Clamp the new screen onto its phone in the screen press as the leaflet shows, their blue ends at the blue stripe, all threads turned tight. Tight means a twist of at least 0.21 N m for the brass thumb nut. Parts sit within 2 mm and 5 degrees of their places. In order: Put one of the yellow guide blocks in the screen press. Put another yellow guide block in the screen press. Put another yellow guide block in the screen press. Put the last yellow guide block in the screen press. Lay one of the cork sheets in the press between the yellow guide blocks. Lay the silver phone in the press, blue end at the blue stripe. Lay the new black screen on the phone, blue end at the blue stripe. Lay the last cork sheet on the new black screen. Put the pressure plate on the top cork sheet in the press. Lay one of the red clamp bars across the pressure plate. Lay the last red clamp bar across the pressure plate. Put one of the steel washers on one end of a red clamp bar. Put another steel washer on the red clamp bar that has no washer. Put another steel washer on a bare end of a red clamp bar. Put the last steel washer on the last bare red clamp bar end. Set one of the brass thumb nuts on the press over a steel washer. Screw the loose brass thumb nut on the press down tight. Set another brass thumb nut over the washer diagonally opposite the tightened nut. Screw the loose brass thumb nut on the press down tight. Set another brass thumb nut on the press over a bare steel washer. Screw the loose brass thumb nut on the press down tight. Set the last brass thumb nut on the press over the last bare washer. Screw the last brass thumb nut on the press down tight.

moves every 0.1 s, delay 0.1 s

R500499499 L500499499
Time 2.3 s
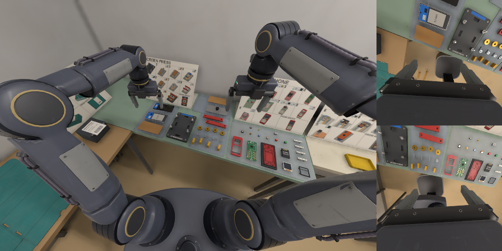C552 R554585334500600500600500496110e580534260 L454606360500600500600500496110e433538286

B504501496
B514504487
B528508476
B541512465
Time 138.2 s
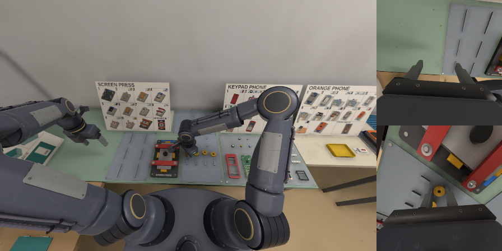C552 R501663324500600500437500578029e566562315 L392633323500600499600500496082e420535262

R500497499
R500488499
R500477500
R494467503500496500500
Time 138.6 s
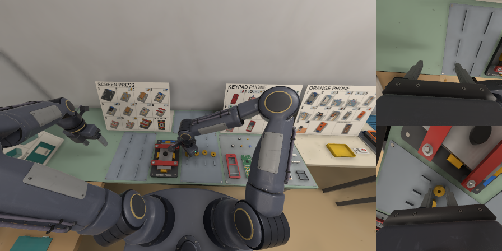C552 R501660324500600500437500578029e567560313 L392633323500600499600500496082e420535262

R487462507500491500500
R475471513500483500500
R468487517500478500500e479516517
R471499515499481500500
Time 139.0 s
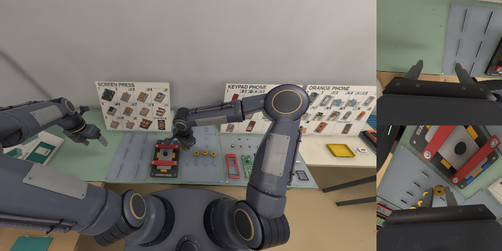C552 R495648328500600500427500569029e565559312 L392633323500600500600500496082e420535262

R480504510500487501500
R492503504501493501500
hold
hold
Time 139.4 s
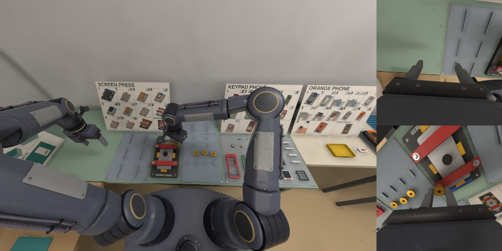C552 R486648333500600499414500551029e559565317 L392633323500600499600500496082e420535261

hold
R501501499
R501503499
R501506499
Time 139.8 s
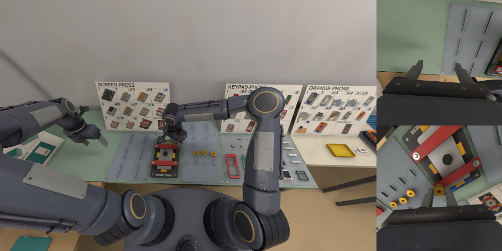C552 R486648333500600499414500551029e559565317 L392633323500600499600500496082e420535262

R500508499
R500505499
hold
hold
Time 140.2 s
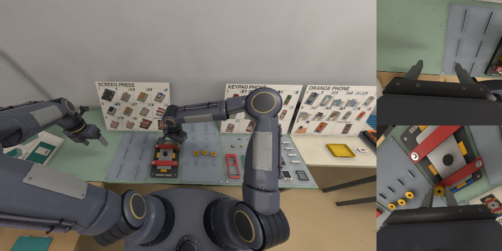C552 R486651333500600499414500551029e558566318 L392633323500600500600500496082e420535262

R501501500500525500500
R501501499500550500500
R501501499500560500500e492487490
R501501499500561500500
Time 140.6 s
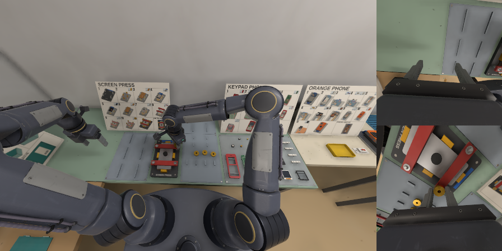C552 R486651333500600499447500585029e557563316 L392633323500600499600500496082e420535262

R501501499500560499500
R501501499500561499500
R501501499500561500500e489488490
R500501499500561500500
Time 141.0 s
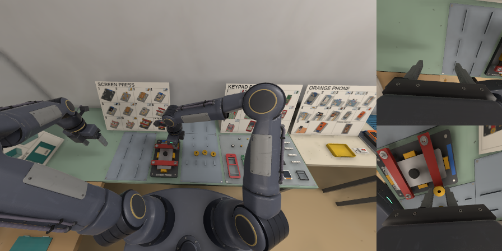C552 R486651333500600500543501590029e552555310 L392633324500600500600500496082e420535262

R500501499500561500500
R500501499500557500500
R500501499501537500500
R500500499501513500500
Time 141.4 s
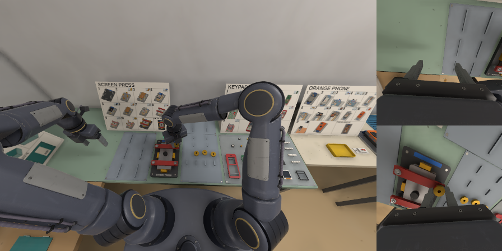C552 R486651333500600500592500539029e547551306 L392633324500600499600500496082e420535262

hold
hold
R500501499500500500510
R500501499500500500507
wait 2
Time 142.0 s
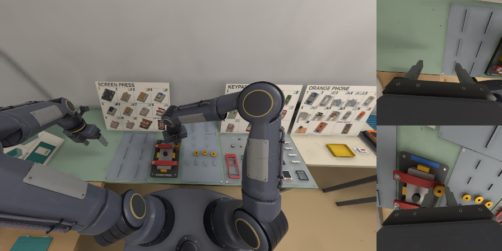C552 R486651333500600500594500535029e546551305 L392633324500600499600500496082e420535262

R501500499
hold
R501499500
R500498509
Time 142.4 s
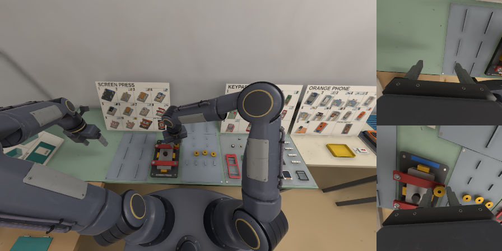C552 R486651332500600500594500535036e546551305 L392633323500600499600500496082e420535262

R501497518
R507497519
R513499514
R520499508e515501502
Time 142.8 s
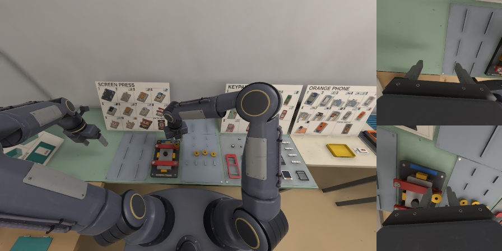C552 R487651339500600500594500535036e547552307 L392633323500600499600500496082e421535262

R523499501
R518499491
R513500483
R509500478
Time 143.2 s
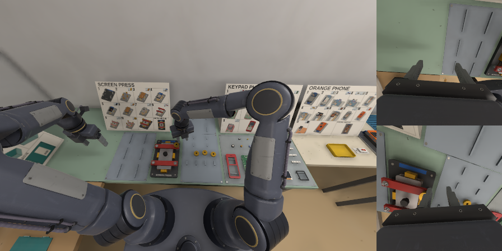C552 R495651339500600500594500535036e553551306 L392633323500600499600500496082e420535261

R505499477
R497499480
R487500483
R480500490
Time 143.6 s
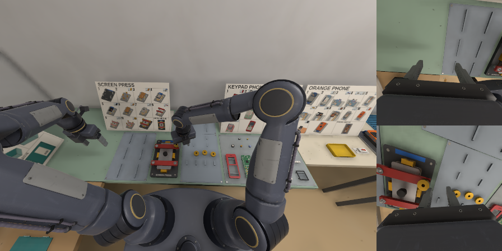C552 R495651330500600500594499535035e554548302 L391633323500600499600500496082e420535262

R478500497
R482499508
R486500517
R492500521
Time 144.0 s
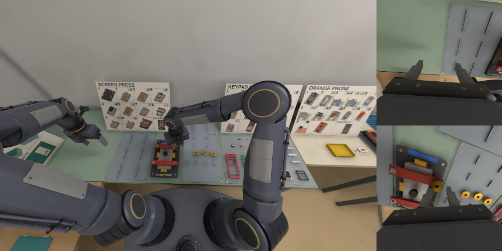C552 R488651331500600500594500535036e549549304 L392633324500600499600500496082e420535262

R496500520
R505499517
R514499514
R521499508
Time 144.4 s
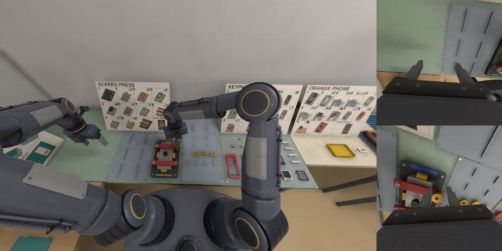C552 R487651339500600500594500535036e547553307 L392633323500600499600500496082e421535262

R521499501
R518500491
R514500483
R509500477
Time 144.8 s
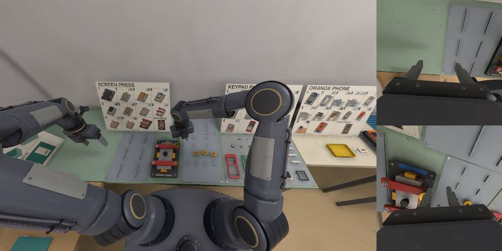C552 R495651339500600501594500535036e552551306 L392633323500600499600500496082e420535261

R505500477
R496499480e500497497
R487500482
R480500489
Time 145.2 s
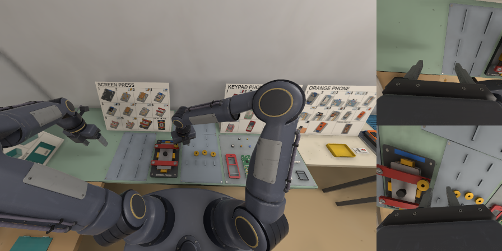C552 R494651330500600500594500535036e553548303 L391633323500600500600500496082e420535262

R478499498
R481499508
R486499517
R492500521
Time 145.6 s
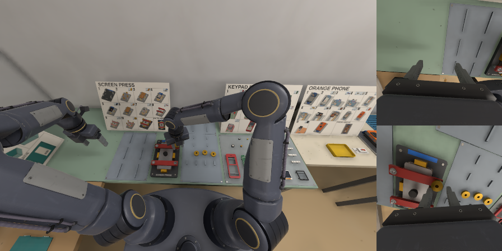C552 R488651331500600500594500535036e549550304 L392633324500600499600500496082e420535262

R496500520
R505500517
R514499515
R520499508
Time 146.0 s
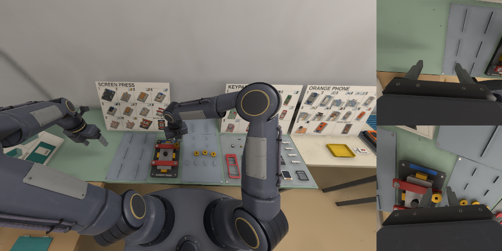C552 R488651340500600500594500535036e548553308 L392633323500600499600500496082e421535262

R521499501
R517500491
R514500483
R509500477
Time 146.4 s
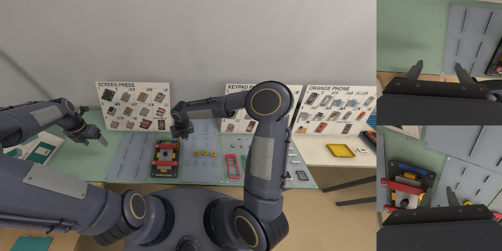C552 R495651339500600501594500535036e552551306 L392633323500600499600500496082e420535261

R505500476
R496499480
R487499483
R480499490
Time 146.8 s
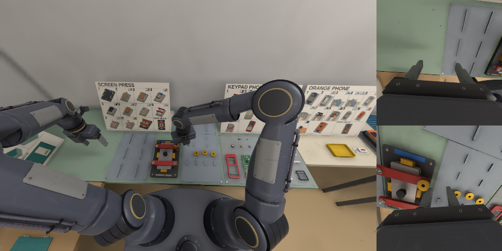C552 R494651330500600500594500535036e552548302 L391633323500600499600500496082e420535262

R478499497
R481499509
R486499517
R491499522
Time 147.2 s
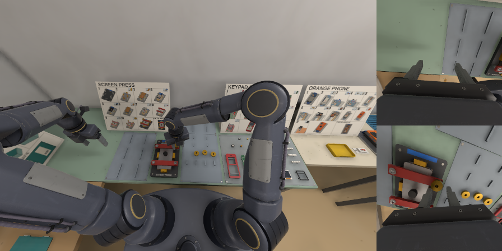C552 R488651331500600500594500535036e548549304 L392633324500600499600500496082e420535262

R496500520
R505500517e504508509
R513499514
R521500509
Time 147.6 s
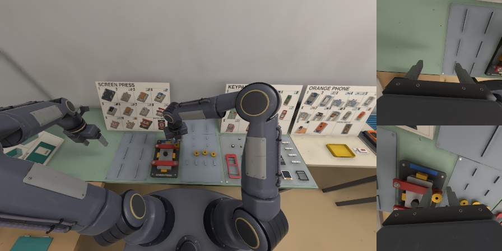C552 R487652339500600500594500535036e547553308 L392633323500600499600500496082e421535262

R523500501
R518499491
R513499483
R509499478
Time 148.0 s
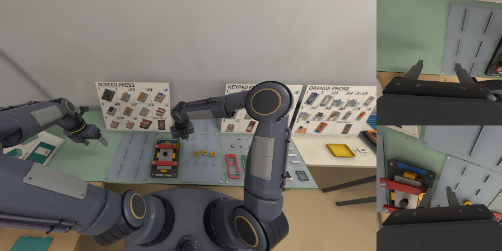C552 R495652339500600501594500535036e553552306 L392633323500600499600500496082e420535261

R505499477
R496500480
R487500483
R480500490
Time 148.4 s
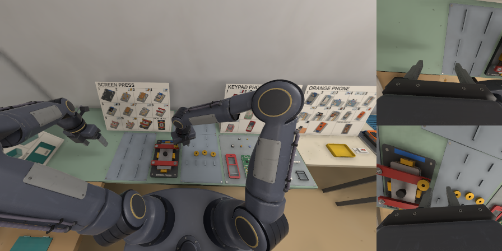C552 R495652330500600500594500535035e554548303 L391633323500600499600500496082e420535262

R479500498
R481499509
R486500516
R491501514
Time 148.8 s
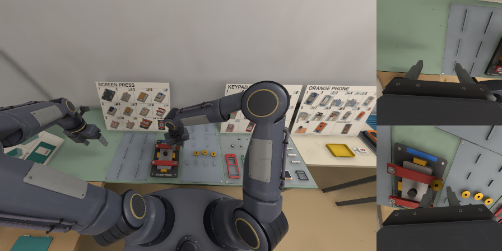C552 R488652331500600500594500535036e548550305 L392633324500600500600500496082e420535262

R496503503
hold
R500500498
hold
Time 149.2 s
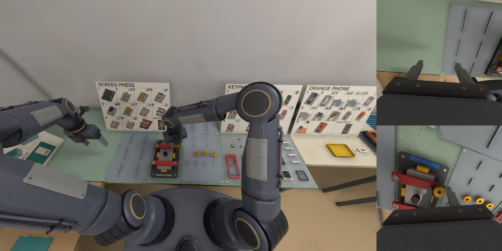C552 R486653333500600500594500535036e546551306 L392633323500600500600500496082e420535262

hold
R501499499500500500493
hold
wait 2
R500500499500500500493
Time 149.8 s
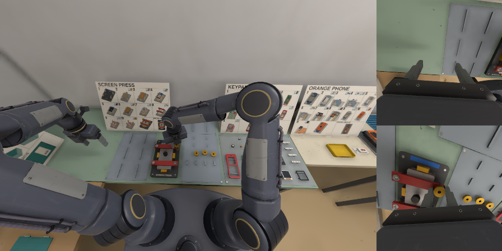C552 R486653333500600500594500535029e546551306 L392633323500600499600500496082e420535262

hold
R500499499500504501500
R500499499500523501500
R501499499500544500493
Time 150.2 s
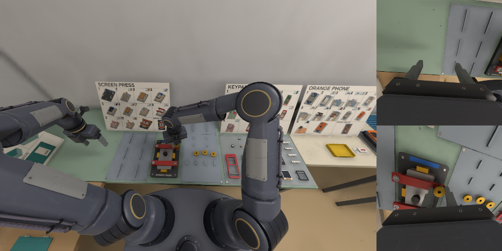C552 R486653333500600500596500530028e546551306 L392633323500600499600500496082e420535262

R501499499500554500504e489493490
R501499499500556500504
R501499499500557500500
R501499499500551500500
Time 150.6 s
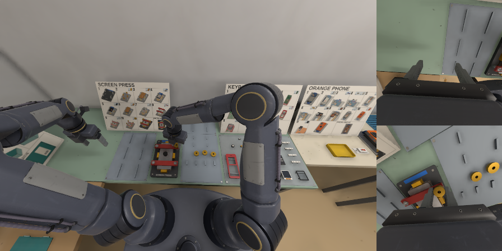C552 R486653333500600500589500454028e542548302 L392633323500600499600500496082e420535262

R501499499501533500500
R501499500501514500500
R501499500500503500500
hold
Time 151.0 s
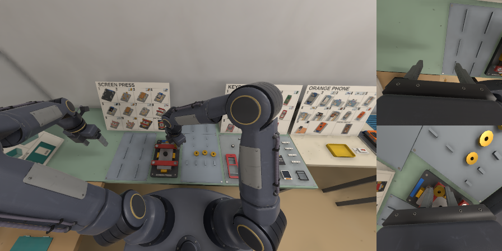C552 R486653333500600500564500424029e538546298 L392633323500600499600500496082e420535262

hold
hold
R501499499500511500500
R501499499500521500500
R500499499500525500500
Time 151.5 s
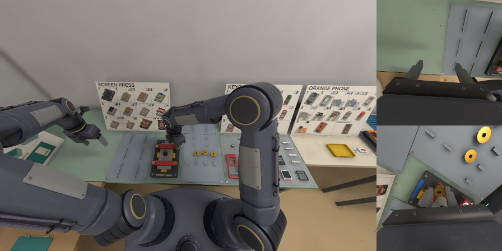C552 R486653333500600500552500415029e537546297 L392633323500600499600500496082e420535262

R500499499500525500500
R501499500501515500500
R501499500501506500504
hold
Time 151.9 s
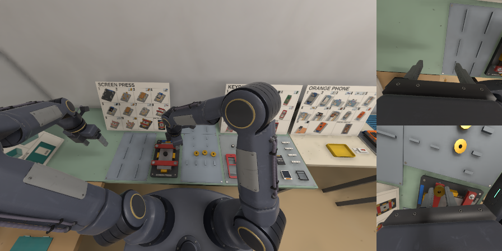C552 R486653333500600500530500405027e534545295 L392633323500600499600500496082e420535262

R501499500500499501504
hold
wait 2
R500499500501499500513
hold
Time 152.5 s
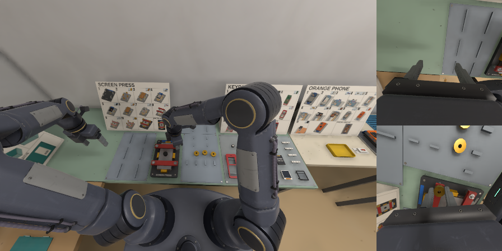C552 R486653333500600500530500405027e535545295 L392633324500600499600500496082e420535262

hold
hold
hold
hold
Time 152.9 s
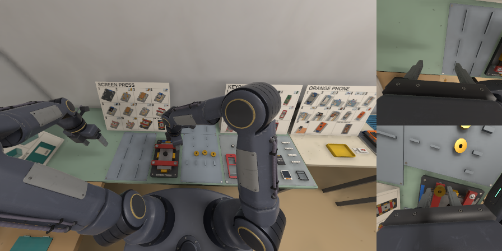C552 R486653333500600500531500405040e535545295 L392633323500600499600500496082e420535262

R504496498500499500500
R508488497500497500500e512496498
R517485495500493500500
R530488492500487500500
